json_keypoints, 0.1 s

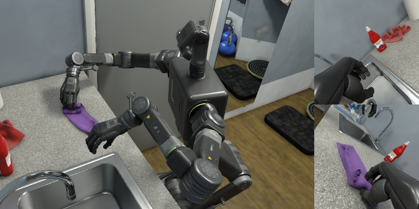R 520 -189 930, 7 29 -96, 21 93 29, 20, tips 15 32 125, 21 68 126, 4 67 125, -13 59 123, -28 54 109. L 433 217 1080, 25 1 -97, -97 -5 -25, 29, tips 15 -25 124, 21 -69 125, 4 -69 125, -13 -70 121, -28 -72 110. Base. Camera 483 992 1920, -23 -74 -64, -97 23 9
{"right": {"points": [511.6, -223.7, 1044.7, 515.4, -208.2, 924.1, 523.9, -170.4, 936.0], "thumb": [15.4, 32.0, 124.8], "index": [20.5, 68.0, 125.7], "middle": [3.9, 67.0, 125.1], "ring": [-12.8, 58.9, 123.0], "little": [-27.9, 54.2, 109.3]}, "left": {"points": [402.4, 215.3, 1195.8, 409.2, 215.3, 1073.5, 456.7, 217.9, 1086.0], "thumb": [14.6, -24.9, 124.0], "index": [21.2, -69.2, 125.0], "middle": [4.0, -68.9, 124.9], "ring": [-12.7, -69.8, 121.5], "little": [-27.8, -71.8, 109.6]}, "base": [0.0, 0.0, 0.000]}

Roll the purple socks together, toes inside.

{"right": {"points": [509.0, -213.1, 1055.9, 512.6, -198.9, 936.2, 517.7, -176.4, 941.3], "thumb": [15.4, 38.0, 124.8], "index": [20.5, 65.7, 125.1], "middle": [3.9, 67.1, 125.5], "ring": [-12.8, 57.3, 121.8], "little": [-27.9, 49.2, 109.3]}, "left": {"points": [403.8, 214.6, 1195.6, 410.2, 214.8, 1073.2, 458.2, 217.4, 1085.8], "thumb": [14.7, -24.6, 124.1], "index": [21.1, -69.4, 125.0], "middle": [4.0, -68.5, 124.8], "ring": [-12.7, -70.0, 121.4], "little": [-27.7, -71.7, 109.6]}, "base": [0.0, -0.1, -0.001]}
